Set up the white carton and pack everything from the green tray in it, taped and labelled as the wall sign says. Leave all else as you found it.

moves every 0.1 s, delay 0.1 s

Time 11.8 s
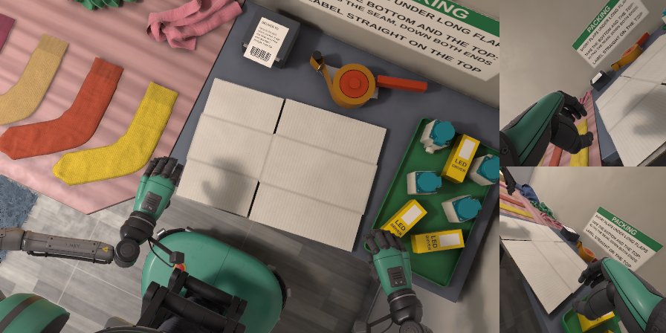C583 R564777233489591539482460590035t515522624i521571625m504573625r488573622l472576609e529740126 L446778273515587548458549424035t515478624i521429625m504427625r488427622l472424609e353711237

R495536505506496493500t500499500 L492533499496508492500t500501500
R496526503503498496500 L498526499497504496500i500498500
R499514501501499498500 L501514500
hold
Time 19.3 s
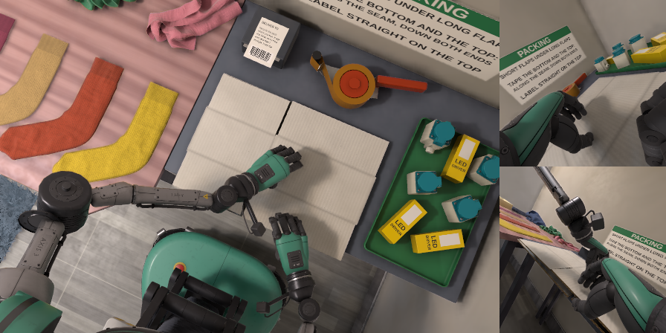C583 R511792245475578557491440579030t515523625i521568625m504568625r488568622l472570609e508743123 L518793280538591516428540444035t515477625i521427625m504427626r488427622l472425609e407720256

R520498496508502502500e500500500 Lt500517501
R526500493508501502500t497506499e503500500
R528500491508501502500t497506499e503500501
R528499490508501501500e501501502 Lt499518500
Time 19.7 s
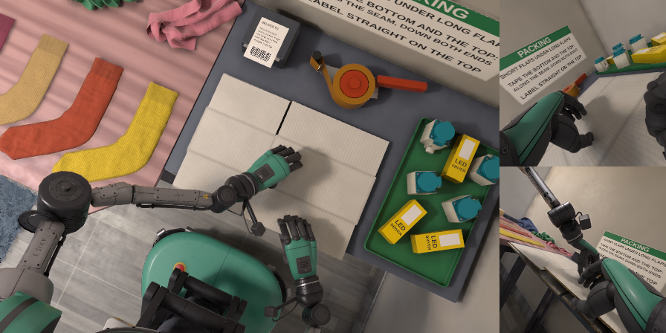C583 R519791242474570566494431572028t516525625i521568625m504568625r488568622l472570609e509743123 L518793280538591516428540444035t515477625i521427625m504427626r488427622l472425609e407720256

R527499490507501501500t497505499
R526499490506501502500t497505499
R526499490506501502500
R526499490506501501500 Lt499518501
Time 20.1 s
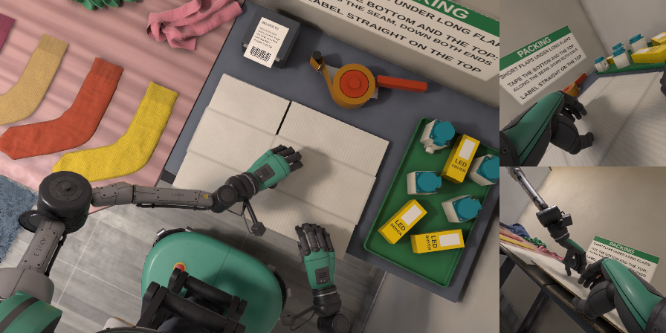C583 R530790238473562573497423564027t515526624i521568625m504568625r488568622l472570609e509744124 L518793280538591516428540444036t515478624i521427625m504427626r488427622l472425609e407720256

R526499491505501501500
R520499493504501501500
R510500497t499504499
R503500500
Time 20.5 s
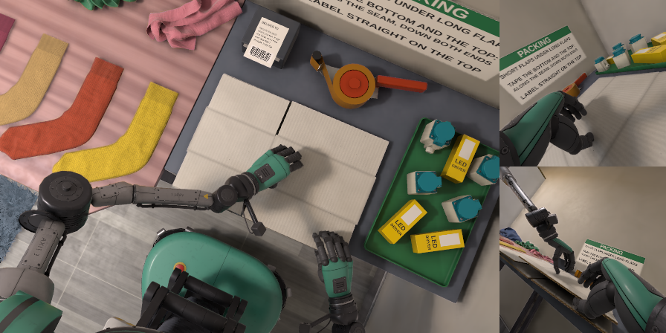C583 R539790235474556578499419558026t514526624i521568625m504568625r488568622l472570609e510744127 L518793280538591516428540444036t515478624i521427625m504427626r488427622l472425609e407720256

R501500500 Lt498518501
hold
R502500500t500501500i500496500m500495500r500495500l500495500
R504501500t501500500
R506502500i500496500m500495500r500495500l500495500
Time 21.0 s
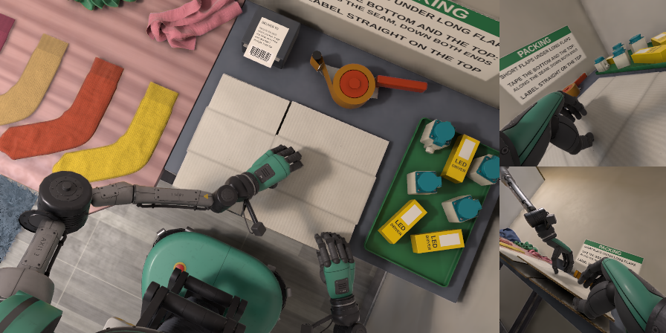C583 R539790235474556578499419558024t515526625i521565625m504564625r488564622l472567609e510744127 L518793280538591516428540444036t515478624i521427625m504427626r488427622l472425609e407720256

R506502501500499500500t500501500i500496500m500495500r500495500l500494500
R505502501i500496500m500495500r500495500l500494500
R506502501t498501500i500496500m500495500r500495500l500494500
R505502501i500496500m500495500r500495500l500494500
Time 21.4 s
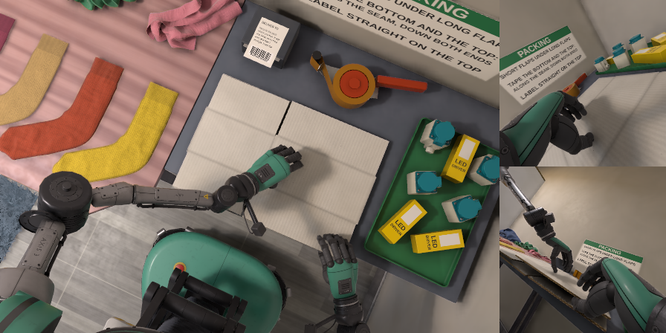C583 R541790234473556578499418558018t518526625i521560625m504558625r488558622l472560609e512745128 L518793280538591516428540444036t516478624i521427625m504427626r488427622l472425609e408720256

R503501501i500496500m500495500r500495500l500494500
R502500501i500496500m500495500r500494500l500495500
R502499502i500495500m500495500
R502498502496500501500i500495500e507497494 L495503500t497518501
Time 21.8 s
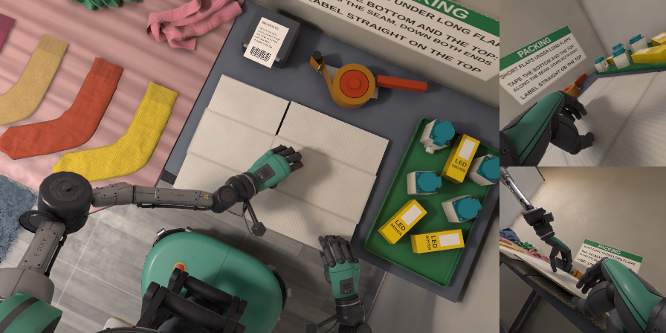C583 R542790235473556578499419558013t518526625i521555625m504552626r488552622l472553610e512745128 L518793280538591516428541444036t516478624i521427625m504427626r488427622l472425609e408720256

R502495503490500504500i500495500 L491492502
R502492504486500505500t499511498i500498499m500499499r500497500l501497500 L482482500501500499500e478489508
R501490504486500505500t501521495i499494497m500497498 L472478494503500497500t498508499e466490505
R500489504487500505500t503531489i499490494m500493495r501496498 L464479488504501496500t500494500
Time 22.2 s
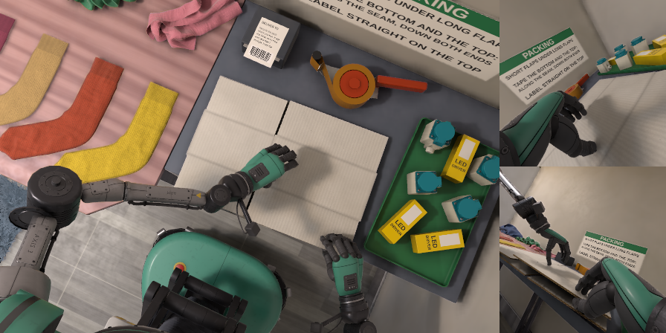C583 R543788236469567568503429571009t515527625i521550624m504552626r487552623l473551610e519741122 L511787279540590518429542444052t513494625i521427625m504427626r488427622l472425609e399717259

R501489504488500505500t503531488i499490494m501490494r501493497 L460482484503501495500t501486499
R501489504488500505500t503527490m501488494r502491496 L459483483503501495500t502486500
R502490505487500505500t503524491m501487494 L460484483503501495500
R503489505487500505500i500491496 L461485480504501495500e458492487
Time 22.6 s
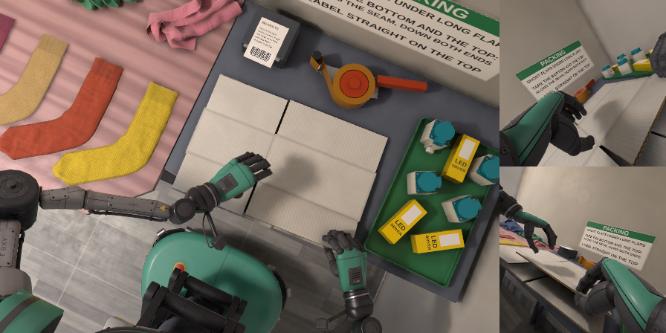C583 R542784237465574558507440580003t515533623i520549623m503553626r487552623l473550610e527737119 L496780273545587521431549447039t515481625i521427625m504427626r488427622l472425609e384716256

R503487506486500506500r501492496 L464488475504500494500e463493485
R503486507485500506500e556465505 L471496467505501493500e472501482
R504485508484500506500e558460511 L482505460505501493500
R504486508484500506500e551461516 L491512456505501493500
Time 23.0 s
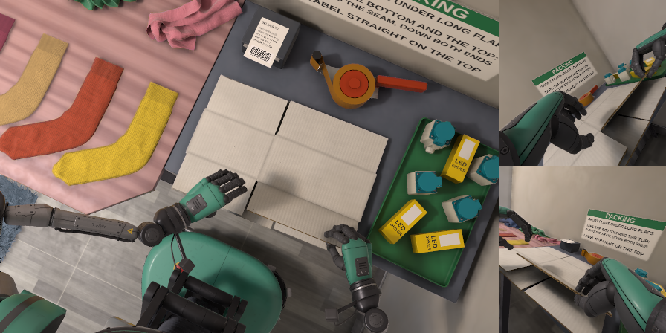C583 R543778240458581541511460591003t515532623i520548623m501552626r487550622l473550610e550723120 L483777259553580527435559452037t515479625i521427625m504427626r488427622l472425609e367715248

R504486508485500506500m504488493e541465519 L497515456506501492500
R504489506488500505500e528473516 L503516464505501493500
R503493503493501503500 L512518476504501494500
L518518486504501495500
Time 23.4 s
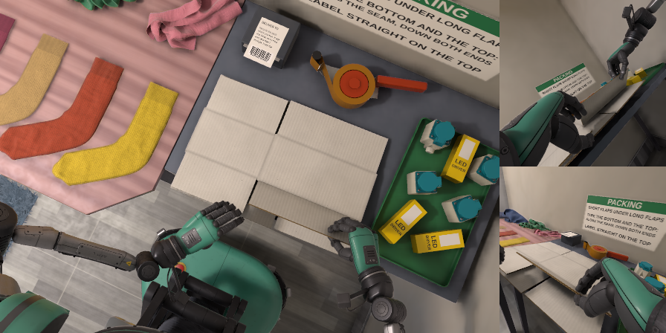C583 R545773242454584529513474596002t515532623i521548623m507551625r487550622l473550610e562713126 L485784244561572532441569458037t515479625i521427625m504427626r488427622l472425609e371724242

Rt502524491m498490495 L521519490503501496500
L517514494502500498500
L508507497501500499500
hold
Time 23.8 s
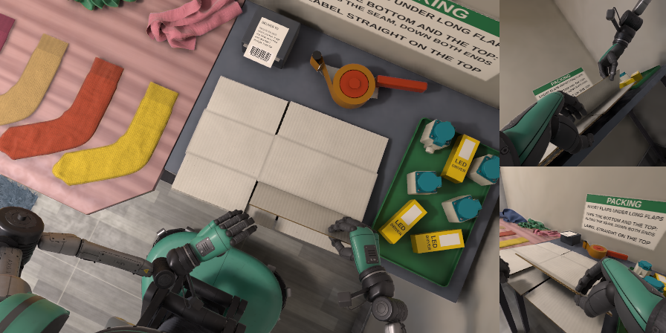C583 R544773242454584529513474596002t514532623i521548623m504551625r487550622l473550610e562713126 L491789241564569534443572461037t515479625i521427625m504427626r488427622l472425609e379731239

hold
Rt504523491r502492496
hold
hold
R499500498
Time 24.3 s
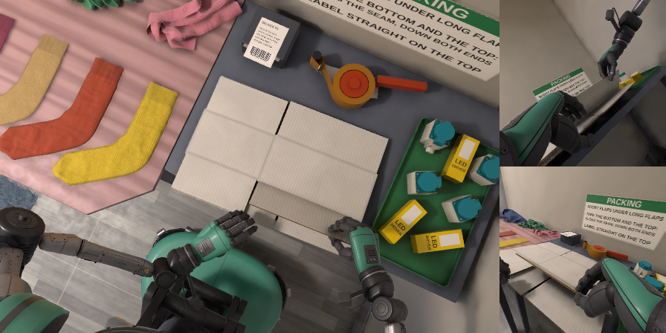C583 R544773242453584529513474596002t515533623i521548623m504551625r488550622l473550610e562713126 L491789241564569534443572461037t515479625i521427625m504427626r488427622l472425609e379730239

R499500498
hold
hold
L506503503501498499500t500495499i500505500m500506499r500505500l500505500
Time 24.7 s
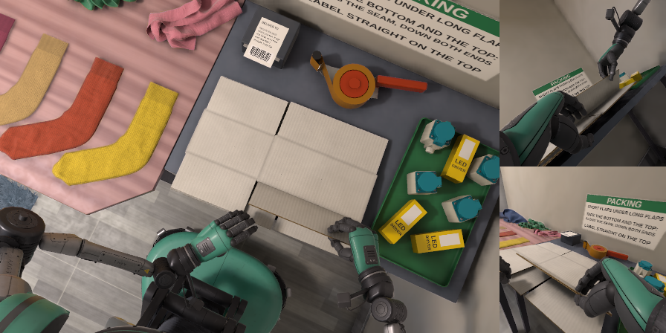C583 R544773242453584529513474596002t515533623i521548623m504551625r488550622l473550610e562713126 L491789241564569534443572461037t515479625i521427625m504427626r488427622l472425609e379730239

L512507506502496497500
L515509507503496496500t500495500m500506500r500505500l500505500
L514508507503496497500t500497500i500505500m500505500r500505500l500505500
L511506507502496498500t500497500m500505500r500505500l500505500
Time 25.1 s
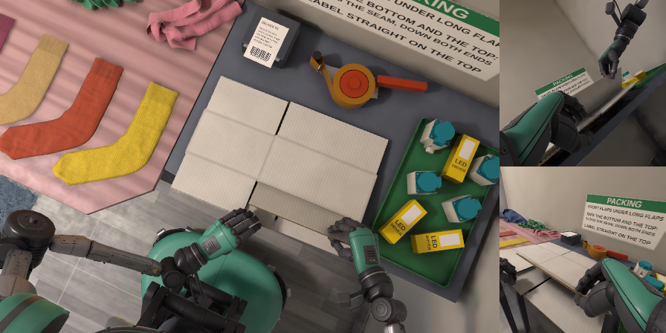C583 R544773242453583529513474596002t515533623i521548623m504551625r488550622l473550610e562713126 L496792244565565539448576461026t515474624i521432625m504434625r488433622l472430609e386735237

L508503506501497498500t500496500i500505500m500505500r500505500l500506500
L507502505501497498500i500505500m500505500r500505500l500506500
L507502505502497498500t500496500i500505500m500505500r500505500l500506500
L507502506502498498500t500496500i500505500m500505500r500505500l501506500
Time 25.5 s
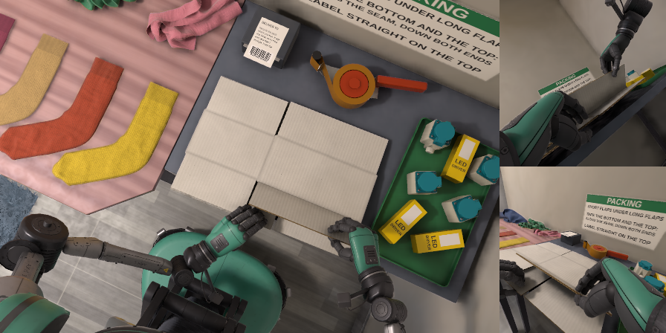C583 R544773242453584529513474596002t515533623i521548623m504551625r488550622l473550610e562713126 L500794246565562544452578460016t515470624i521438625m504440625r488439622l472438609e390737235

L506501506501498498500t500496500i500505500m500505500r500505500l501506500
Rt504523492i499493497m501489494r501492496 L504500504t500496500i500505500m500499500r500505500l500506500
Lt500496500i500505500m500498500r500505500l500505500
Lt500501500i500506500r500505500
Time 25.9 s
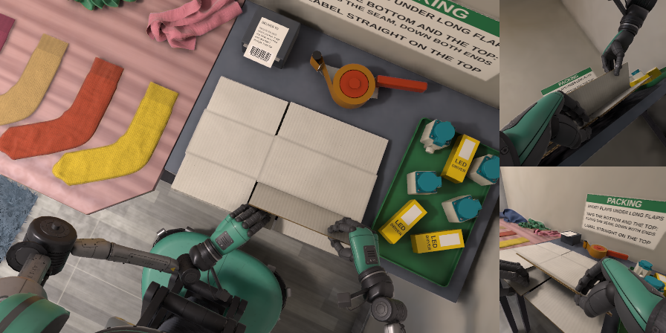C583 R544773242453584529513474596002t515533623i520548623m505551625r488550622l473550610e562713126 L502794248566560546455580460008t515467624i521444626m504443625r488445622l472445610e392738235

Lt501490497i500505498m500504499r500502499
Lt502478492i499510495m500508498r500504498
R500500500498500501500 Lt503469486i499514492m500510496r501504498
Lt503473488
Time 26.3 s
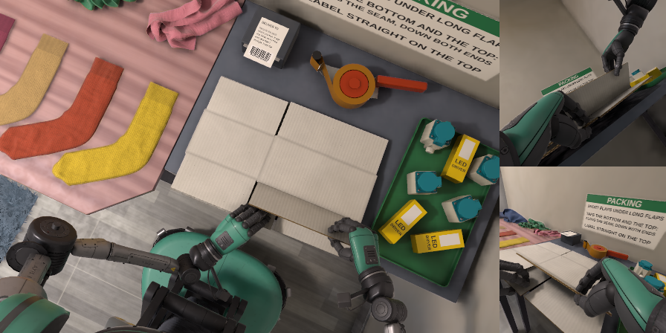C583 R544773242453584529513474596002t515533623i519548623m505551625r488550622l473550610e562713126 L502794248566559546455580461003t516463623i521445625m504444625r487447622l473447609e392738235

L500501500500500501500t503476490i499516493m501509496r501505498l500501500
Lt502477490
hold
R500497500
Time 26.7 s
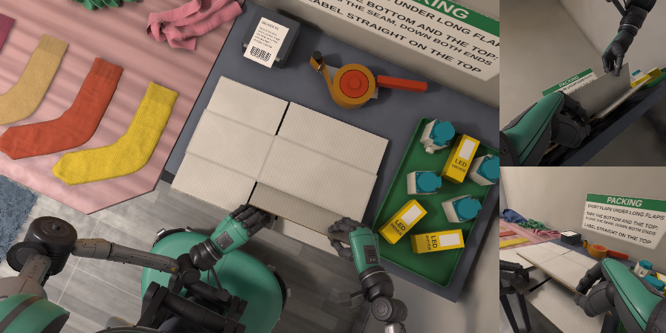C583 R544773242453583529513475596002t515533623i519548623m505551625r488550622l473550610e562713126 L502794249566559547455581462002t516462623i523445625m504445625r488447622l472448610e392738235

R499484503498499500500 L501501500
R497470506
R495462508499498500500 L501500501
R494460510t503522492i500492496r501492495 L501500501
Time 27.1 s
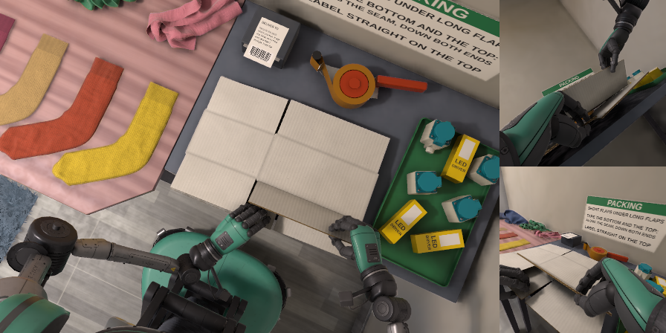C583 R544767243453584528513475596001t515533623i519548623m505550625r488549621l473550610e565708127 L502794249566559547455581462002t516462623i523445625m504445625r488448622l473448610e393738235

R491460511 L501501501l500502499
R487457513t503521492i501491496 L500502502
R483457515499500501500m500492495r501495497 L500502502497500502500r500501500
R480459516m500493496 L500502502496500502500
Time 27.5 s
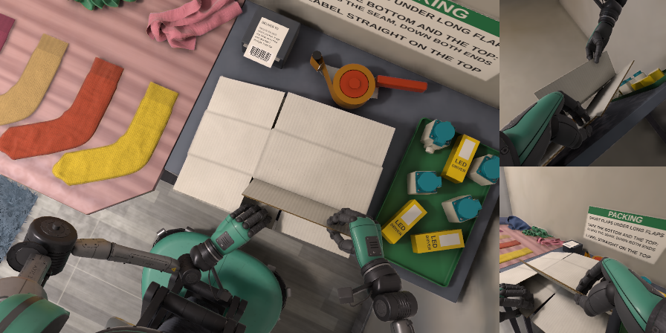C583 R539749248453584527511475596000t515533623i521547623m505548623r488546620l473550610e570701130 L502792249566558548456582463007t518466624i523444626m504444625r488450620l474448609e392738235

R476462518i499494497 L501501501
R474467520499500501500t503523491i498495497r501497498 L502496502497500500500t499477491i496517492m500509495r501503499
R472470521 L502494502497500500500
R471473522499500501500i499494497 L502492501496500501500
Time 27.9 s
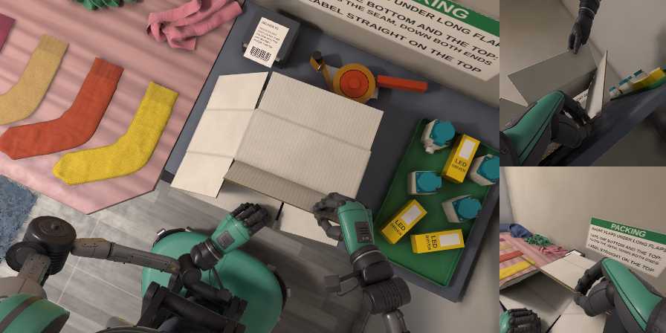C583 R529733256452584527511476596000t515533623i521547622m506548624r488546619l473550610e569708139 L502791249565559547456580460002t516462623i518445625m504445625r488449621l473449609e392737235

R469475524 L502490501e497497506
R469476525498500501500 L503489501497499500500e498497506
R469478527498500501500 L505486500496499500500
R470480529498500502500 L508481499495498500500
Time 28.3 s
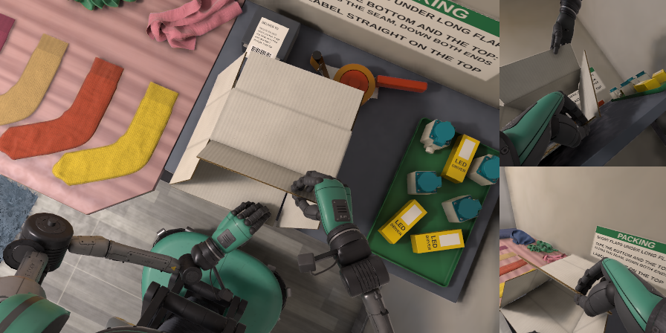C583 R516723266451584526511477597000t515533623i521547622m506548624r488546619l473550610e565717157 L503787250565561546457579457000t515461623i516446625m504446625r488449621l473449609e391736237

R470483530499500502500 L510477498494497500500
R470486531499500503500 L513473497493497499500
R470488530498500504500t505522491r501497499 L516468497493496499500
R472491529498500504500 L518463498492495499500e510501502
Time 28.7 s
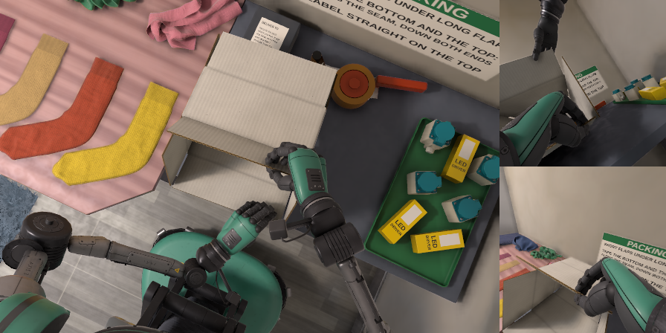C583 R503715279448582525512478597000t515533623i521547622m506548624r488547619l473550610e558719177 L508777250563564543459575449000t515461623i517447624m504447624r488449621l473449609e392737237

R475494525498500504500 L519459498491495499500e514501502
R478497521498500505500 L521457499491495498500e518501501
R480499518498500506500 L521456499491494498500e522502500
R484497518498501505500 L519456499491493499500e525502499
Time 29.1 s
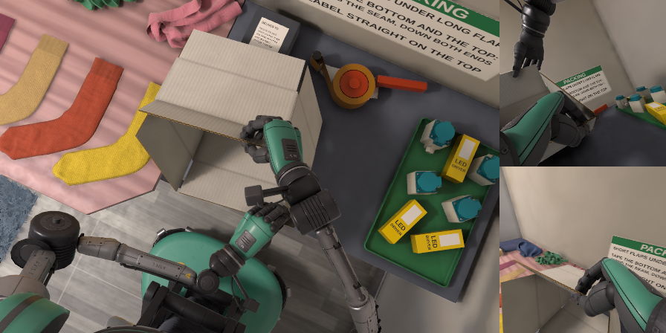C583 R492713289443579522512482598000t516534623i521547622m506548624r489548620l473550610e551719188 L517760249562568540465569437000t515461623i517447624m504447624r488449621l473449609e399737237

R498490522497502503500t504524491i498491496m499490495r500496498l500499500 L511456503490492499500e522501499
R513481528496502500500 L503455508489491499500e519500500
R521478531495503499500i499490496 L500455510488490499500e520499501
R522479531495503498500i500489495 L500456511488490499500t502479491i503515493r500505498e525499500
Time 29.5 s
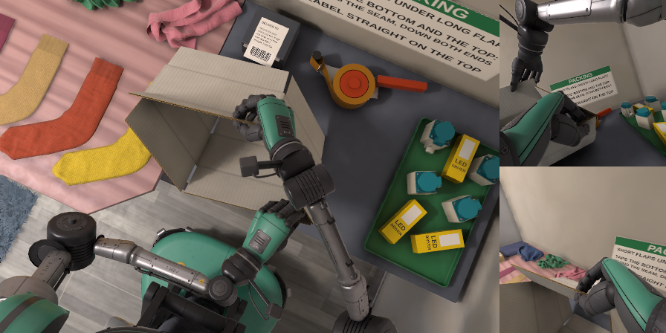C583 R493707299441579519514487598000t516534623i519547623m506548624r488547620l473549610e547712199 L521741251558573537475559424000t515460623i517447624m504447624r488448622l473449609e408737237

R525487532495503498500 L500458513488489499500e529497499
R528496533495502497500 L501461516487488499500e533495498
R528507531495502496500 L502466518487487500500
R527516529496502495500i498490495r501495497l501498499 L504474520488487500500
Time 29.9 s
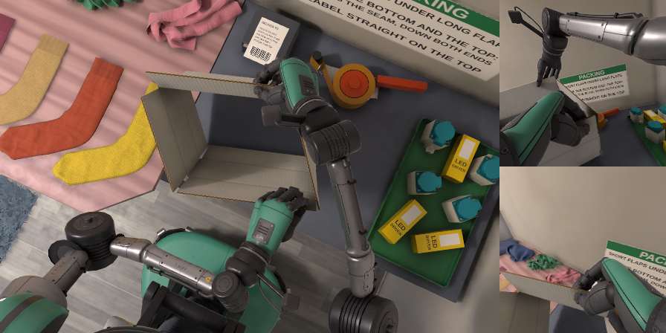C583 R503703313445582514516494599000t516534623i521547623m506548624r488548620l473550610e544702208 L522724257553578532490544411000t515460623i519447625m504448624r487449622l473449609e422735237

R524525525496502495500 L505483520489488500500
R520528520497502496500 L506490519490490501500t500481491i501515493r501505498e524487505
R513525513498502497500i500487494l502496498 L504499513494493501500e512488510
R507519506 L502505506497496501500i500514494r501506497l501503499e502493508
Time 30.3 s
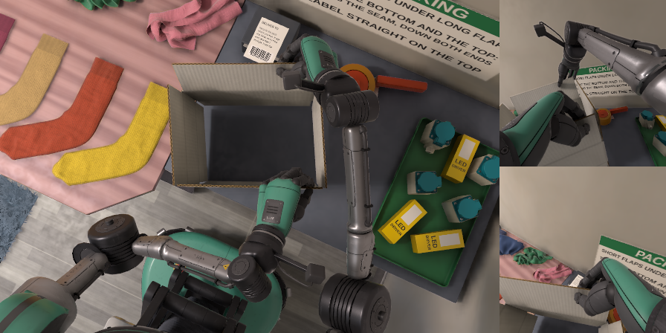C583 R513714323449585510517499599000t516535623i519548624m506548624r488549620l472551610e539697213 L524718265548583528504530405000t516460623i522447625m504448624r487449622l473447609e431731238

R503515503500501498500 L501510503i497511495m500505497e498499503
R503515501i498489494l503497499 L500511502499498500500e497502500
R502510501 L500507501
R501505501
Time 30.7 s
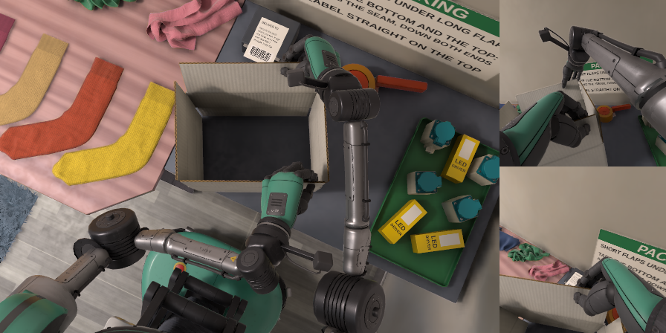C583 R514720324449586509517499599000t518534623i525548624m506548624r488548620l473551610e538698213 L524722266547584527506527404000t516461623i523448625m504448623r487449622l473447609e430731239

Rt500523491i494491496m499491495r501496498l503496498
R499502500
R498504500t500517494i495491496m499493496r501497498l502497499 Lt500485494i498509496m501503498r501504498l500502499
R499503500t500506498i501497498m498497498r500499499l501499500 Lt500495499i499503499m500501500r500501499l500501500
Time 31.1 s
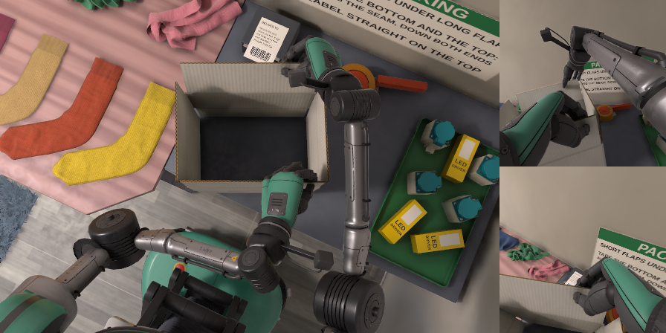C583 R514720324449586509517499599000t518535623i522548624m507548625r488549621l474552610e538699213 L524722266547584527506527404000t516461623i522448625m504448624r487449622l473447609e430731239

R499502500t501499500i504500499m499500499r499500500l501500500 L500498501t500501500i500499500m500499500r500499500l500499500
R499500500t501498500i502501499m500501499r500501500l500501500 L500496501t500501500i501499500r500499500l500499500
R499497500t500498500i501502500m501502500r500502500l500502500 L500495501t500501500i501498500m500498500r500498500l500498500
R499491500t500498500i502502500m501502500r500503500l500502500 L500490500t500501499i501497500m500497500r500497500l500497500
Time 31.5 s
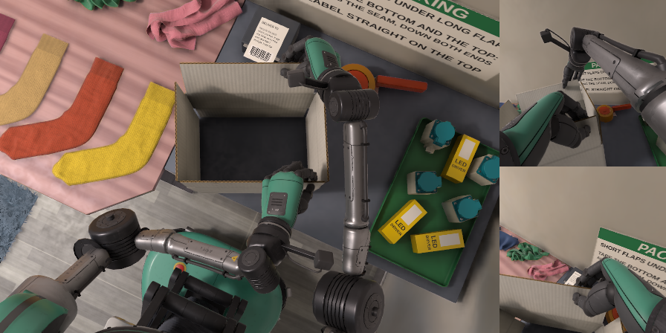C583 R514720324450586509517500598002t519532623i526550624m506549624r488550621l474553610e538698213 L524721267547584527507527404003t515464623i522446625m504447624r487448622l473446609e431730239

R500484499t499495501i502510501m500510501r500507500l499509500 L500484499t500505500i500492500m500492500r500493500l500493500e505490509
R500480499t497488501i499514501m499514500r500513500l500518499 L500481498t500513500i499487500m500488500r500487500l498485500e505485514
R501480500t497485501i497516501m499518501r500517501l500524498 L500481499t500518501i499484500m500482501r500484500l499484500e505486513
R500482500t498489500i496515501m499512500r500514501l500512499 L500482500t500518501i499482500r500483500l500481500e505486512
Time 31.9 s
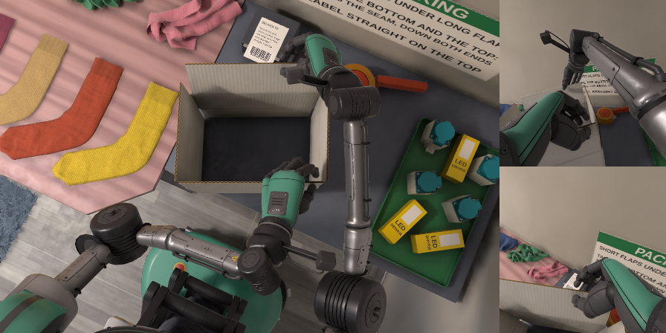C583 R514714324451586510518499598021t517524624i527561625m506560625r488560621l473567610e538695214 L525714267547584528507528404021t515472623i522436625m504437624r487438622l472435610e433725243

R499483500t499496500i498511501m499511501r500511501l500506499 L500483500t500510501m500487501e504485513
R499488500t499502500i497506500m499506500r500507500l499501500 L500489500r500490500l500491499e502489509
Rm499504500
Ri498501500
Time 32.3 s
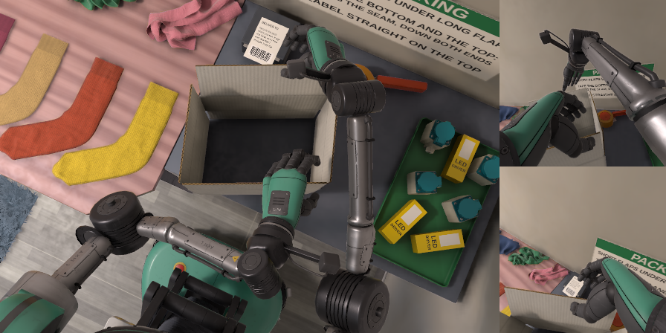C583 R514708324451586510518499598040t515518624i523574625m505573625r488574622l473577609e538693215 L525709267547584527507527404049t515485624i522421625m504422625r487422622l473419609e435721247

hold
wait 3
R500499501 L500499499
hold
hold
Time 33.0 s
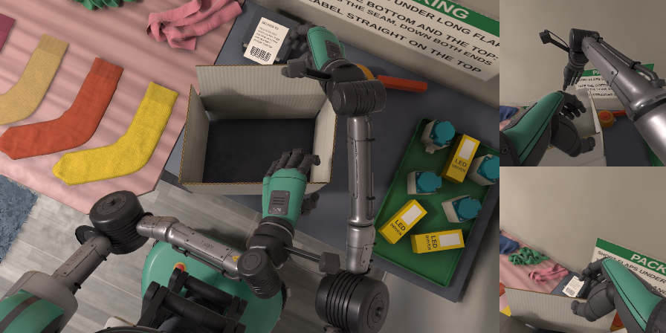C583 R514708325451586510518499598040t515520624i521575625m504574625r488575621l472577609e538693215 L525709267547584527507527404050t515485624i522421625m504421625r487420622l472418609e435721247

hold
Lt500502500i499497500m500499500
Lt500514501i500484499m500491500r500496500
Lt500531496i500466492m500474496r500486499l499491498
Lt500542487i500458485m500459489r500465492l499479493
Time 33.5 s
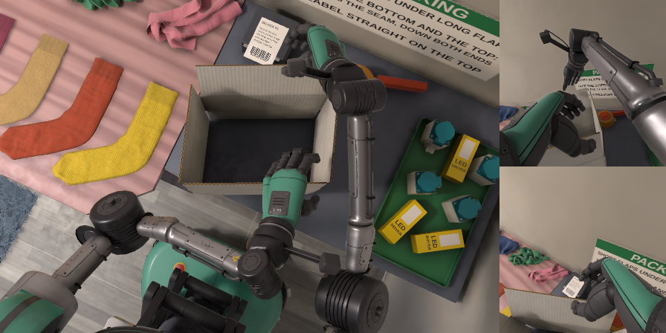C583 R514708325451586510518499598040t515520624i521575625m504574625r488575621l472577609e538693215 L525709267547584527507527404077t515499625i521404624m504411625r487415622l472416608e435721247

Lt500536483m500461485r500462488l497466483
Lt499522486i500482489m501476489r500466485l498468478
Lt500509491i500492494m501488492
Lr500490494l500491490
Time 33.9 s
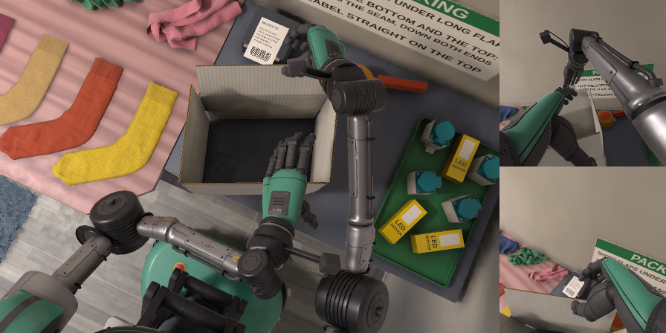C583 R514708325451586510518499598040t515520624i521575625m504574625r488575621l472577609e538693215 L525709267547584527507527404096t514535608i521372608m504372610r487373607l469379588e435721247

Lm500497498
R505497493502498499500t500494500i500505500m500506500r500505500l500505500 L495495502502504500500l500499499
R514493482505494498500t500489500i500511500m500511500r500511500l500511500 L486487505505511500500
R522491474507491498500t500486500i500514500m500514500r500514500l501511500 L480482507507516500500
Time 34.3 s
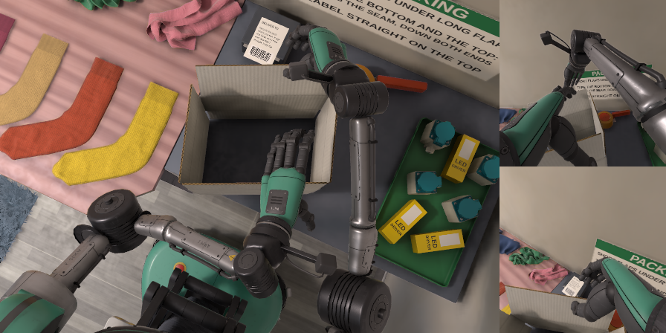C583 R517707321452587511514496599050t515515624i521579625m504580625r488580622l472583609e542695212 L522706268549583527500530405096t515536606i521370607m504370608r487369605l470376584e431721249

R524491472507490498500 L479481506508518499500l500499499
R524492471507490498500t500494500l501501500 L481483505508518499500
R523493471508490497500l500502499 L482486505507517499500
R523494471508490497500 L484487505507517498500e462498510
